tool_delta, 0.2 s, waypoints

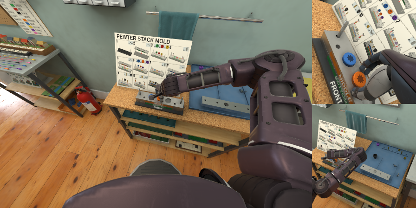R 21 443 352, 0 100 0, -26 0 96, 38, tips 13 14 105, 20 65 106, 5 64 105, -8 34 54, -18 33 48. Base. Camera 509, 0 82 57, 100 0 0

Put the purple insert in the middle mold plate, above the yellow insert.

R500500500500500500499t500501500i500500500m500500500r500500501l500500501 B500500500
